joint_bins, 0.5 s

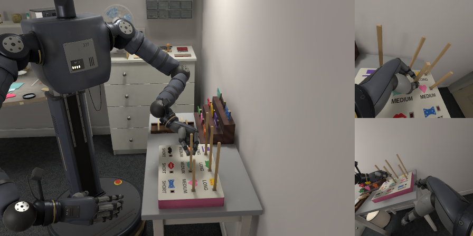R joints 42 45 -55 59 141 -65 -33, 545 -212 126, -39 80 -46, 88 47 8, 96, tips 15 -12 123, 21 106 124, 4 106 125, -13 107 122, -28 104 102. L joints 38 42 -73 110 -12 -69 154, 573 145 126, 64 -50 -58, -59 -81 5, 0, tips 15 -37 124, 16 -56 125, 7 -45 63, -10 -43 56, -22 -42 51. Torso joints 676. Base. Camera 1164 -497 719, -64 62 -46, 70 71 -1

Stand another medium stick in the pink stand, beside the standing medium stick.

128 128 128 128 128 128 128 255 128 128 128 128 128 128 128 128 128 128 128 128 128 128 128 126 126 128 124 125 130 130 0 128 128 128 128 128 128 128 128 128 128 128 128 128 128 128 128 128 128 128
